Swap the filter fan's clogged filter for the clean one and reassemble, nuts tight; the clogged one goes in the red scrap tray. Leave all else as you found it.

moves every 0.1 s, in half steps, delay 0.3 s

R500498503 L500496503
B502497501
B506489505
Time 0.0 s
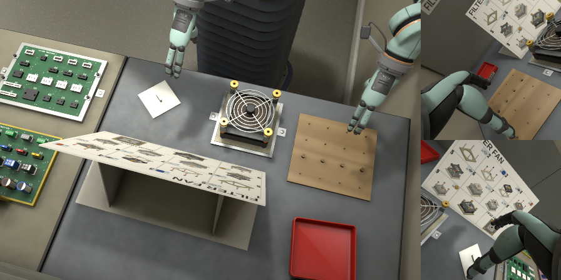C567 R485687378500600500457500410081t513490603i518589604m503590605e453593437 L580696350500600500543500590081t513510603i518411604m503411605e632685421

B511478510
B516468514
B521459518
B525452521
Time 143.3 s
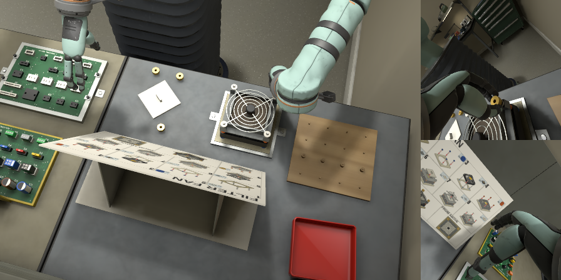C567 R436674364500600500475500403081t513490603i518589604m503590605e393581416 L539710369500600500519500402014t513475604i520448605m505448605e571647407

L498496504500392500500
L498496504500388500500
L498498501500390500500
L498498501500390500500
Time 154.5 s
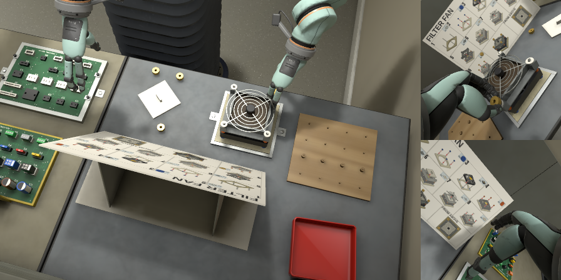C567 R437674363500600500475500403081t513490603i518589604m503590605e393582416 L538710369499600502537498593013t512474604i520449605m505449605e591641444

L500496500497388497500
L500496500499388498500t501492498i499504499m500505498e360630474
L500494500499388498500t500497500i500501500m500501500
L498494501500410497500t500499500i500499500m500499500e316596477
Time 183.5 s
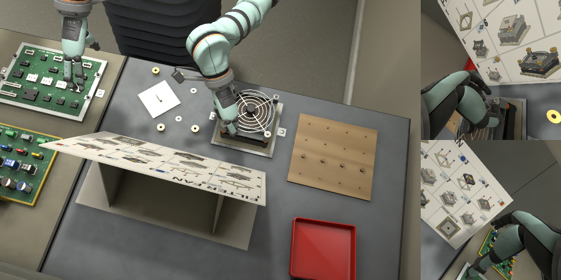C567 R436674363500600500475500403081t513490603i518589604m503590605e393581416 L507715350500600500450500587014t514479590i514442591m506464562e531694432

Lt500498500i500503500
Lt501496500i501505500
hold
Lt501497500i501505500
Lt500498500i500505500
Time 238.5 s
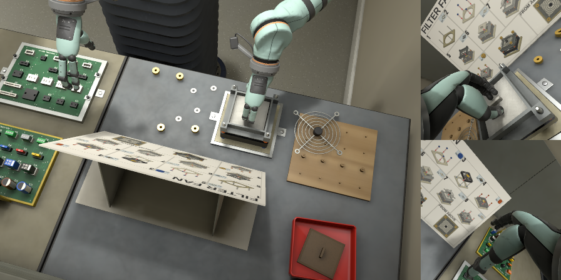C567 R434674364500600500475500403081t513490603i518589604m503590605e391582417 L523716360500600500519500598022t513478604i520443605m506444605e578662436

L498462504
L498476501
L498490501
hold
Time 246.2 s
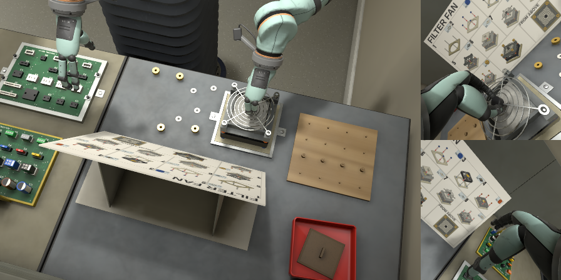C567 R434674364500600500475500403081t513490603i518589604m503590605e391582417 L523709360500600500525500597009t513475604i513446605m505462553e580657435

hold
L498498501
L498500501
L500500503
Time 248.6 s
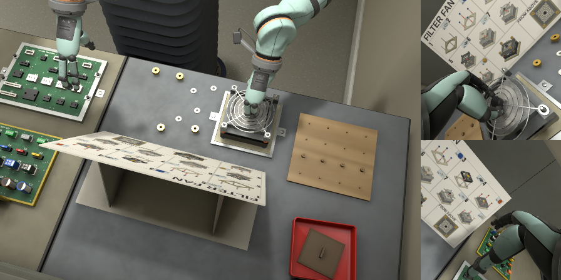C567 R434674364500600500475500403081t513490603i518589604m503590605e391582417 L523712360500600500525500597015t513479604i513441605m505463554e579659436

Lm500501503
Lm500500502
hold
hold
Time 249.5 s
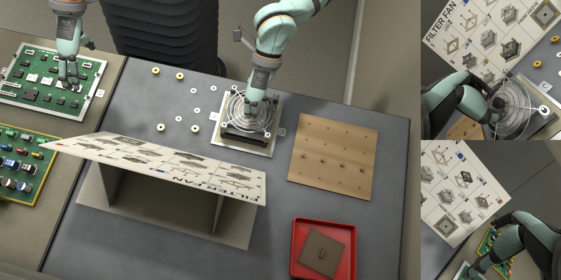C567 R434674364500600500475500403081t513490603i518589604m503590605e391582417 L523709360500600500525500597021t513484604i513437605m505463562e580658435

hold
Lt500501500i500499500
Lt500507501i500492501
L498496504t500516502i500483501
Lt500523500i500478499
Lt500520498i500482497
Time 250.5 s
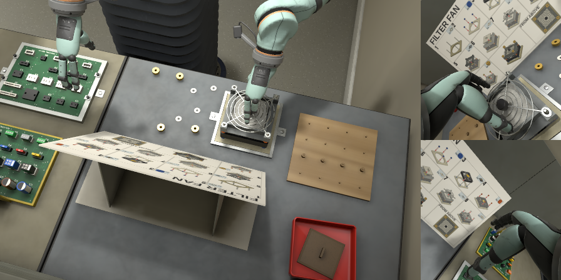C567 R434674364500600500475500403081t513490603i518589604m503590605e391582417 L522707360500600500525500597056t512507604i513414605m505463562e581656435

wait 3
L479496525499492498500t500494501i500506501
L457496552499484498500t500490499i500513495
L443496572500478500500t500487493i500517488
L433496582500474500500t500487488i500513488
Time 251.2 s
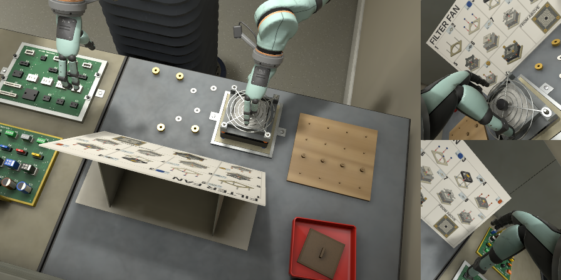C567 R434674364500600500475500403081t513490603i518589604m503590605e391582417 L522707360500600500524500597060t512510603i512411604m505463562e581656435

L432504583500470500500t501490488i501510492
L437520577500468500500t501489492i501510497
L454552554500466500500t501489496i501510499
L475582532500468500500t501490499i501505500
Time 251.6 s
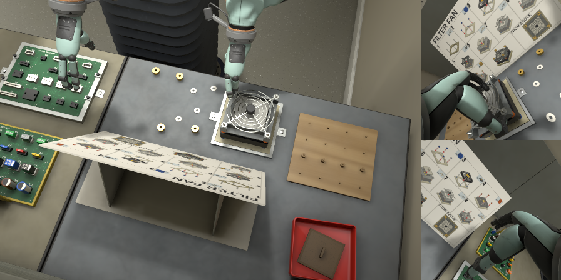C567 R434674364500600500475500403081t513490603i518589604m503590605e391582417 L509707376500600500507500600034t513494596i513431593m505463562e575667439

L489580515500476500500t500496499i500503500e467530525
L497562505502482499500i500501500e481516511
L500532503t500501500
L501508502500498500500t500498500
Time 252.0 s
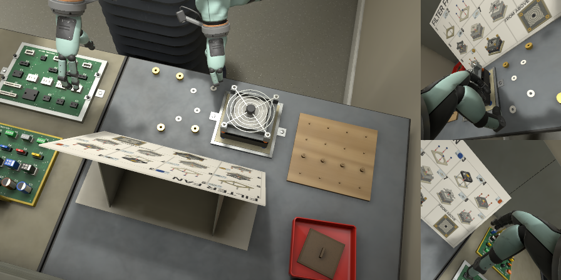C567 R433674364500600500475500403081t513490603i518589604m503590605e391582417 L501722386500600499481501598017t514482591i514440592m505463562e560684448

Lt500499500i500502499
Lt500499500i500501500
L498500504t500499500i500500501
L500516503i500499500
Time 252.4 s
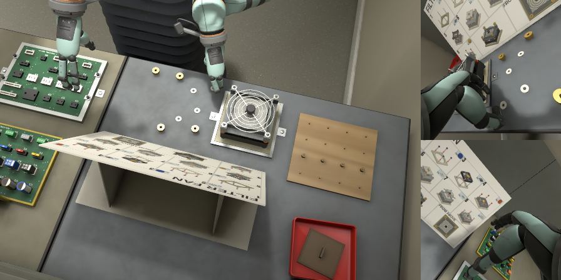C567 R434674364500600500475500403081t513490603i518589604m503590605e391582417 L501727386500600500476500597017t514481591i514441592m505463562e559685449

L501530502
L503528500
L501520502
L500516503
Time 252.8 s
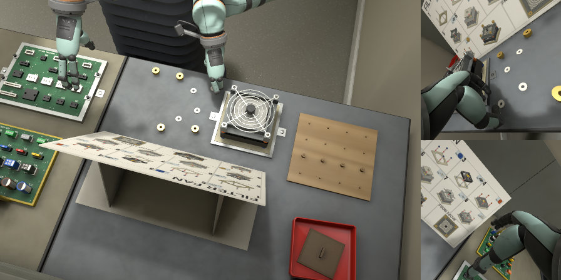C567 R434674364500600500475500403081t513490603i518589604m503590605e391582417 L501730386500600500476500597015t514480590i514441592m505463562e559685449

L498512501
L498506501
hold
Li500500501
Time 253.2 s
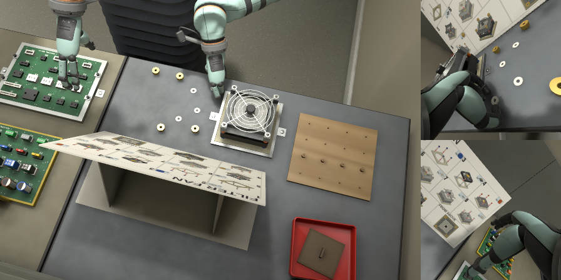C567 R434674364500600500475500403081t513490603i518589604m503590605e391582417 L501735386500600500477500597015t514480590i514441591m505463562e559685449

Lt501498500i500502501
Lt501495500i500504501
hold
Li500505500
Li501505500
Lt500499500i501505500
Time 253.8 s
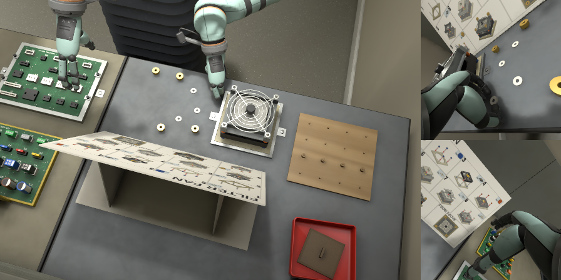C567 R434674364500600500475500403081t513490603i518589604m503590605e391582417 L501736386500600500476500597013t514478590i514442591m505463562e559685449

Lt500499500i501505500
Lt500498500i500504500
Lt500499500
Lt500500499i500501499m500500499
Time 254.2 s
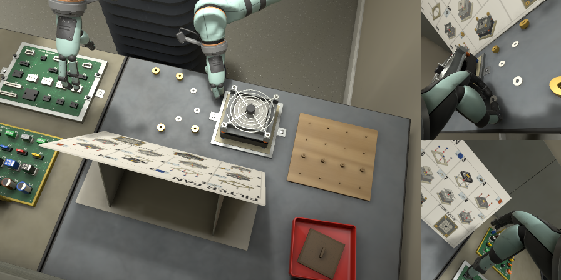C567 R434674364500600500475500403081t513490603i518589604m503590605e391582417 L501736386500600500476500597007t515474590i515447591m505463562e559685449

Lm500500498
Lt500498499i500502499m500500497
Li500502500
Lm500500497
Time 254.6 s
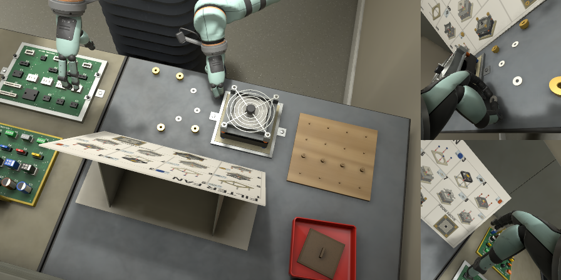C567 R434674364500600500475500403081t513490603i518589604m503590605e391582417 L501736386500600500477500597006t515474590i515449591m505463562e559685449

hold
L500496503
L500490503
L498482501
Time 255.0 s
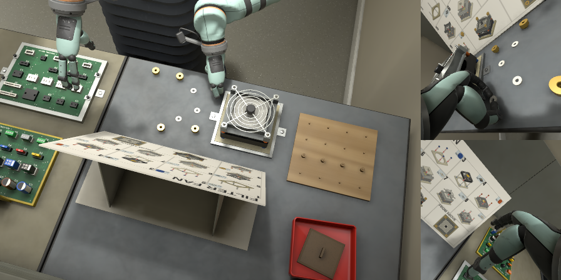C567 R434674364500600500475500403081t513490603i518589604m503590605e391582417 L501736386500600500477500597006t515474590i515449591m505463559e559685449

L498470501e502498496
L498458501i500502499e502498496
L498430501e499502498
L503404500e494506500
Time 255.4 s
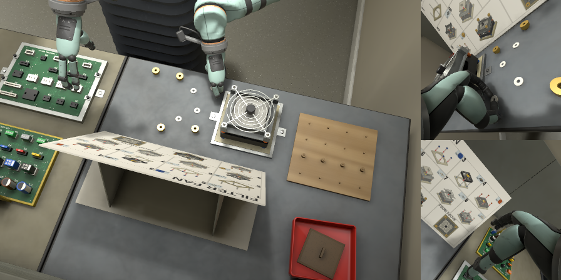C567 R434674364500600500475500403081t513490603i518589604m503590605e391582417 L501734386500600500477500597005t515474590i515450591m505463557e559685449

L524402491e505496496
L550414479e526480491
L578448466e557452494
L599486456e575432502
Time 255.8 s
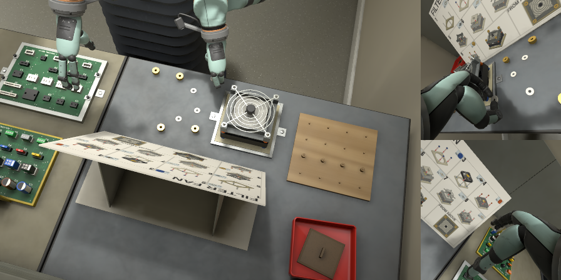C567 R434674364500600500475500403081t513490603i518589604m503590605e391582417 L502720386500600500477500597005t515474590i515450591m505463557e559685449

L609502453e573424509
L605504454e560432509
L587502461
L565500472
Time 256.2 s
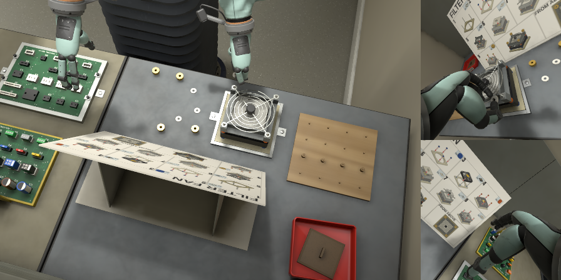C567 R434674364500600500475500403081t513490603i518589604m503590605e391582417 L518709378500600500477500597005t515474590i515450591m505463557e570675448

L535498486
hold
hold
hold
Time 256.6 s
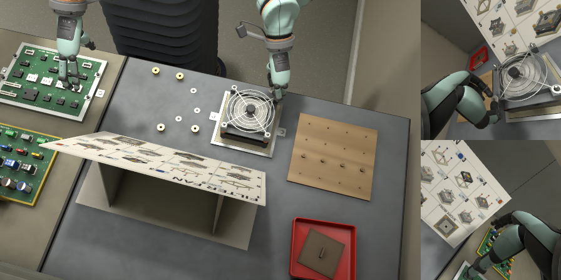C567 R434674364500600500475500403081t513490603i518589604m503590605e390582417 L538710369500600500477500597005t515474590i515450591m505463557e580663450

hold
hold
hold
L498498504
hold
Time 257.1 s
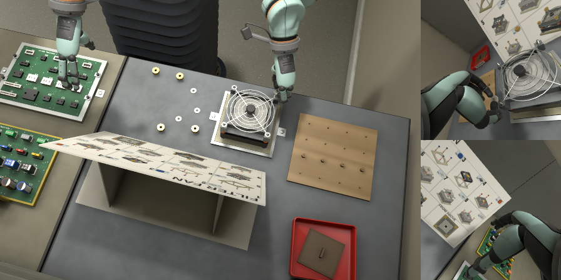C567 R434674364500600500475500403081t513490603i518589604m503590605e391582417 L539710369500600500477500597005t515474590i515450591m505463557e580663450

hold
L498496501
L498498501
L498506501
L498512501
L498510501
L500506503
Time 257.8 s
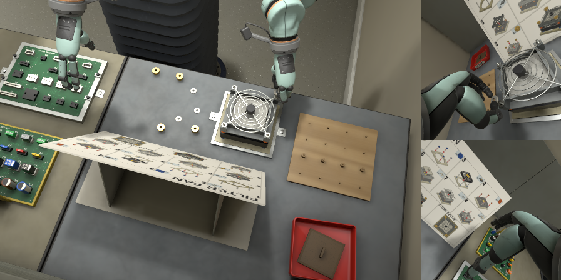C567 R434674364500600500475500403081t513490603i518589604m503590605e391582417 L539710369500600500477500597005t515474590i515450591m505463557e580663450

L500502503t500499500i500501500
Lt500501500i500499500
Lt500502500i500498500
Lt500503500i500497500
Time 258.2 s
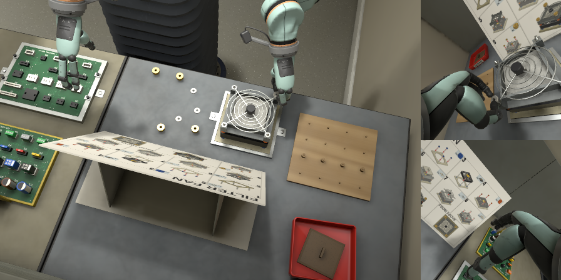C567 R434674364500600500475500403081t513490603i518589604m503590605e391582417 L539713369500600500477500597005t515474590i515450591m505463557e580664451

Lt499505500i499493500m500500502
Lt500504500m500500503
Lm500500504
L498494501
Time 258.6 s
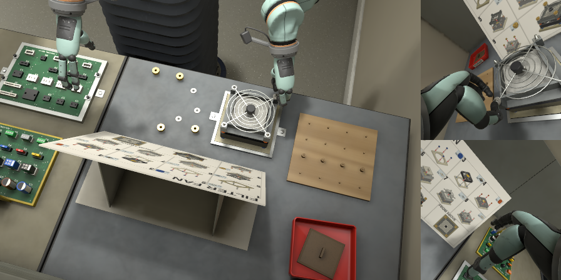C567 R434674364500600500475500403081t513490603i518589604m503590605e391582417 L539713369500600500477500597007t515475590i515448591m505463557e580664451

L498484501m500500502
L498474504
L498480504
hold
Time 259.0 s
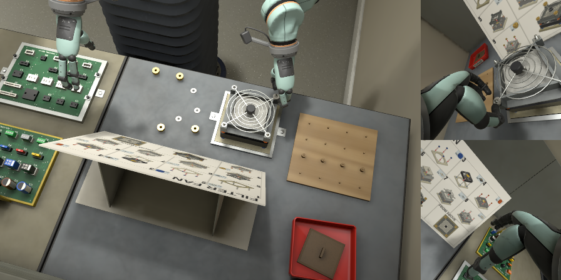C567 R434674364500600500475500403081t513490603i518589604m503590605e391582417 L539713369500600500476500597014t514479590i514442591m505463561e580664450

hold
hold
L476482502500504500500t500501500i500499500
L444472502500508500500
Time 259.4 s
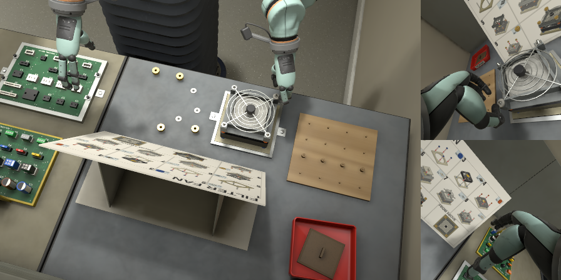C567 R434674364500600500475500403081t513490603i518589604m503590605e391582417 L539710369500600500477500597014t514479590i514442591m505463562e580663450

L414478504500514500500
L392488505500520500500
L380494504500522500500
L380496504498520501500
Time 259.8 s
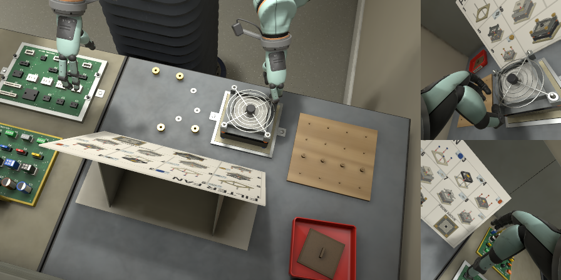C567 R434674364500600500475500403081t513490603i518589604m503590605e391582417 L531707369500600500481500598015t514480590i514442591m505463562e579664447

L383500504500522503500
L389512505501524502500e437534453
L417548504500524500500e460520474
L449582504500524500500e485508494
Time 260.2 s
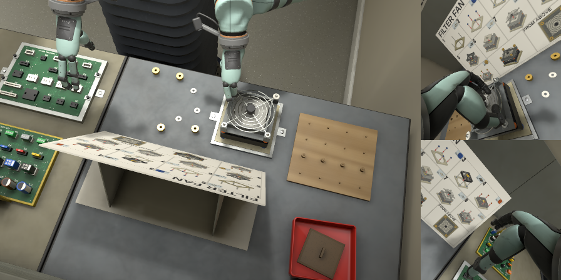C567 R434674364500600500475500403081t513490603i518589604m503590605e391582417 L506707369500600500496500600015t514480590i514441591m505463562e567675436

L477584504500520503500
L497568503500514503500
L503538503498508501500
L503512503
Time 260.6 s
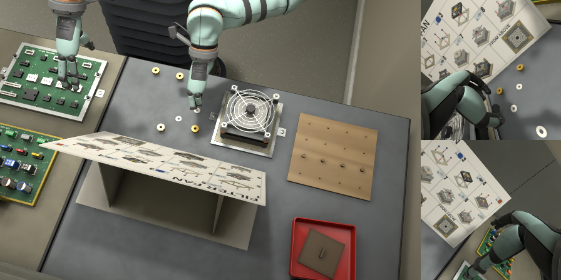C567 R433674364500600500475500403081t513490603i518589604m503590605e391582417 L490719369501600500514500599015t514480590i514441591m505463562e558680430

L501500502500500500500
hold
L498500501
L498514501
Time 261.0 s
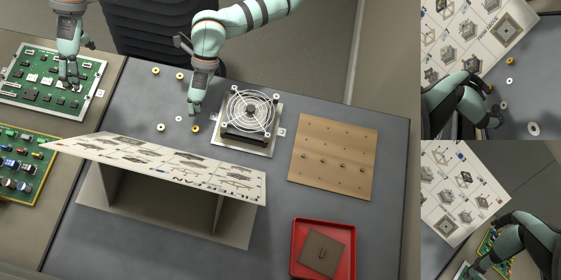C567 R434674364500600500475500403081t513490603i518589604m503590605e391582417 L490727369500600500519500598015t514480590i514441591m505463562e558680431

L501530502
L501530502
L500522500
L498516501
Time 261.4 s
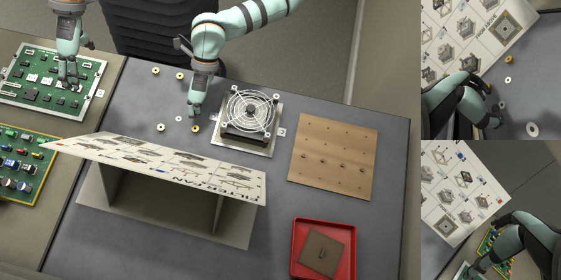C567 R434674364500600500475500403081t513490603i518589604m503590605e391582417 L490730369500600500519500598015t514480590i514441591m505463562e558681431

L498512504
L500506503
hold
hold
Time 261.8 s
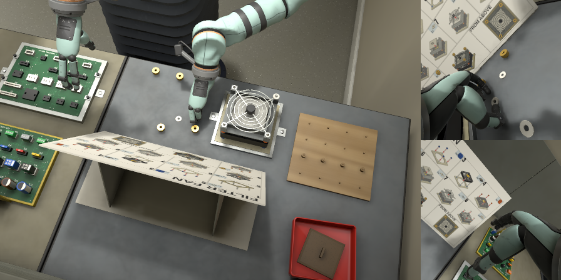C567 R434674364500600500475500403081t513490603i518589604m503590605e391582417 L490735369500600500519500598015t514480590i514441591m505463562e557682432

Lt500498501i500502501
Lt500495501i500504501
hold
Lt500496500i500505500
Li501505500
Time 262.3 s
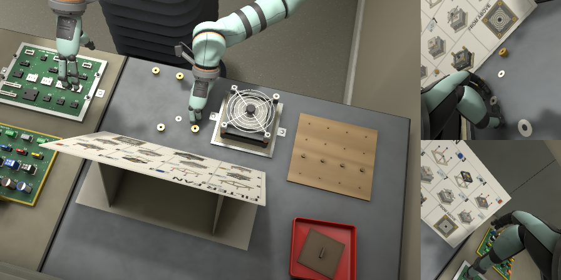C567 R434674364500600500475500403081t513490603i518589604m503590605e391582417 L490736369500600500519500598014t514479591i514442591m505463562e557682432

Li501505500
Lt500498499i501505500
Li500505500
Lt500501500i500501500
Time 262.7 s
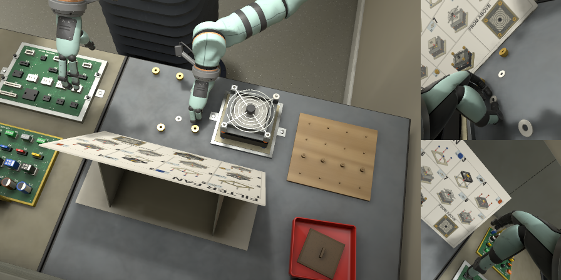C567 R434674364500600500475500403081t513490603i518589604m503590605e391582417 L490736369500600500519500598007t515475591i515447592m505463562e557682432

Lt500500499i500501499m500500499
Lm500500497
Lt500497499i500502499
Lm500500497
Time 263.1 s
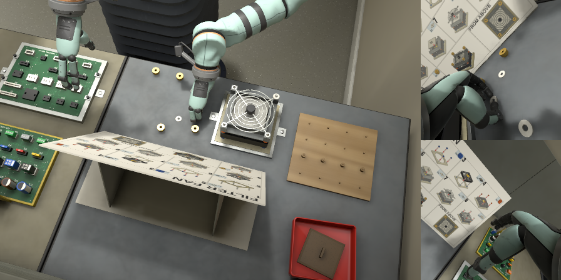C567 R434674364500600500475500403081t513490603i518589604m503590605e391582417 L490735369500600500519500598006t514475590i515450592m505463562e557682432

hold
Lt501498500
L498496501m500500499
L498490501
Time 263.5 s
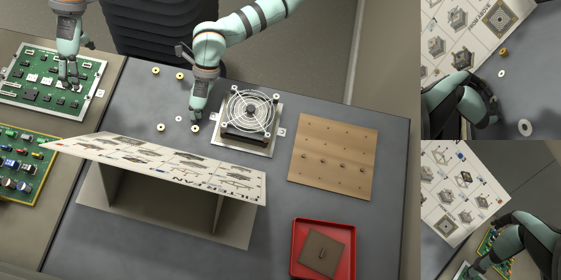C567 R434674364500600500475500403081t513490603i518589604m503590605e391582417 L490736369500600500519500598005t514474590i515450591m506463559e557682432

L498482501
L498474501
L498464504
L498440504e511486485
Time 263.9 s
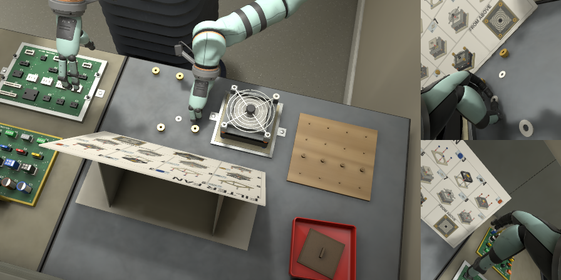C567 R434674364500600500475500403081t513490603i518589604m503590605e391582417 L490734369500600500519500598005t515474590i515450591m506463558e557682432

L503414503
L518402506
L536406512
L566442520
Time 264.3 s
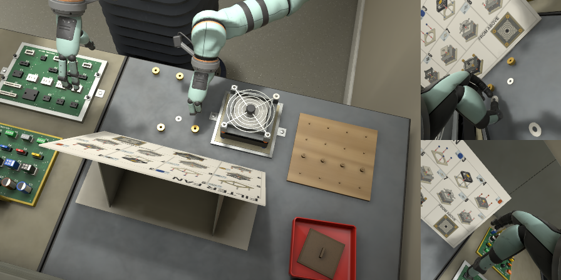C567 R434674364500600500475500403081t513490603i518589604m503590605e391582417 L490724369500600500519500598005t515474590i515450591m506463557e559680431

L592482525
L586500524
L566504520
L536502512
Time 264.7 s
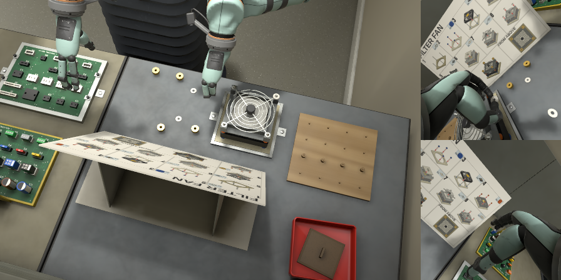C567 R433674364500600500475500403081t513490603i518589604m503590605e391582417 L501709372500600500519500598005t515474590i515450591m506463557e568672432

hold
hold
hold
L500508503
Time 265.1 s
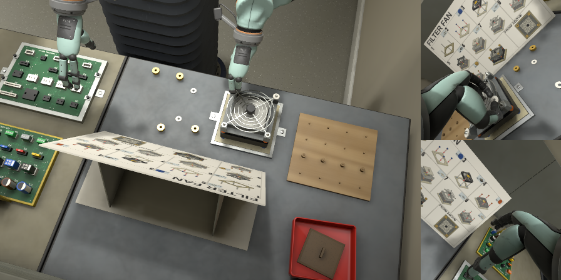C567 R434674364500600500475500403081t513490603i518589604m503590605e391582417 L514710375500600500519500598005t515474590i515450591m506463557e579662441

L501516504
L500514503
L498508501
Lt500499500i500501500
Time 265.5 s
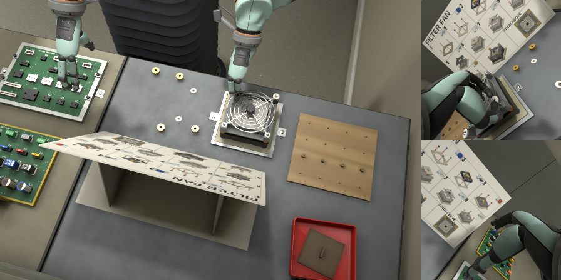C567 R433674364500600500475500403081t513490603i518589604m503590605e391582417 L514712375500600500519500598005t515474590i515450591m506463557e579663441

Lt500501500i500499500
Lt500502500i500498500
Lt500503500i500497500
Lt499506500i499493500m500500502
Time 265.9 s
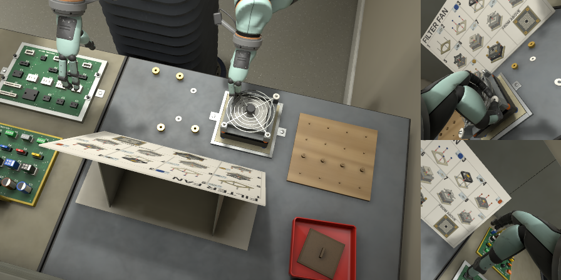C567 R434674364500600500475500403081t513490603i518589604m503590605e391582417 L514714375500600500519500598005t515474591i515451591m506463557e578664442

Lt499504500m500500503
L500496503t499502500i499495500m500500504
L500494503
L500484503
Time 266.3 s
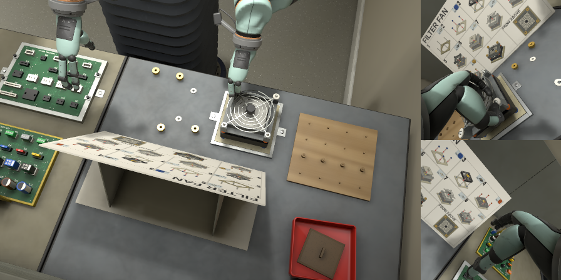C567 R434674364500600500475500403081t513490603i518589604m503590605e391582417 L514714375500600500519500598012t515478590i515446591m506463558e578664442

L498476501m500500501
L498480501
hold
hold
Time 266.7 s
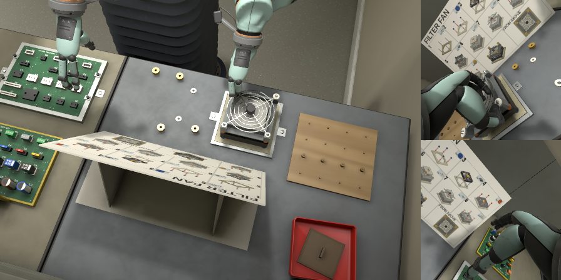C567 R434674364500600500475500403081t513490603i518589604m503590605e391582417 L514712375500600500519500598014t514479591i514442591m506463562e579663442

hold
L475484495500504500500t500501500i500499500
L446472485500508500500
L417478476500510500500
L393490469500514500500
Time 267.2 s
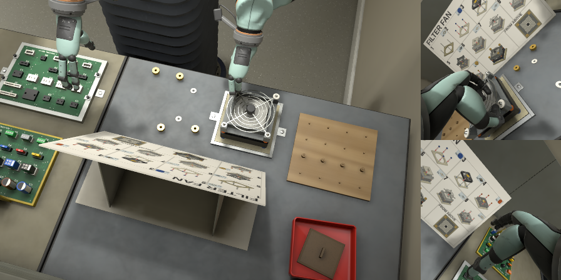C567 R434674364500600500475500403081t513490603i518589604m503590605e391582417 L514710375500600500519500598014t514479591i514442591m506463562e579662441

L385498466500518500500
L391510469500518500500
L417546479500518500500
L448580488498520501500
